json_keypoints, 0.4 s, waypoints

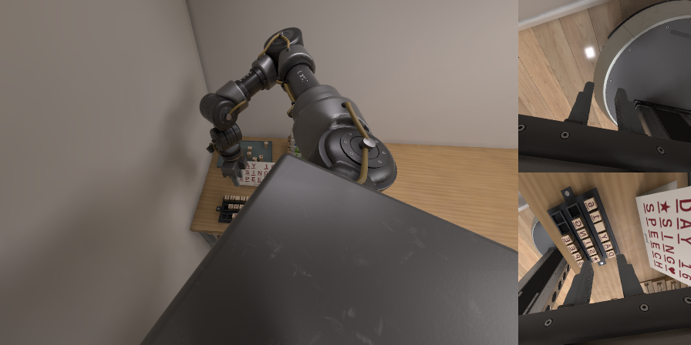R 363 -348 1024, -10 1 -99, 34 -94 -4, 33. L 73 254 480, 0 0 -100, 0 -100 0, 30. Base. Head -58 53. Camera 89 -63 1573, 32 -51 -79, -85 -53 0
{"right": {"points": [375.6, -349.0, 1143.0, 354.4, -323.1, 1024.8, 372.2, -372.8, 1022.5]}, "left": {"points": [73.2, 253.2, 599.7, 72.7, 228.7, 479.6, 72.7, 278.7, 479.8]}, "base": [0.0, 0.0, 0.000], "head": [-1.010, 0.919]}

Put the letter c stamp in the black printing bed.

{"right": {"points": [419.8, -509.0, 1144.6, 408.4, -474.6, 1027.2, 418.7, -526.2, 1022.9]}, "left": {"points": [73.4, 253.3, 599.7, 72.9, 228.8, 479.6, 72.9, 278.8, 479.8]}}
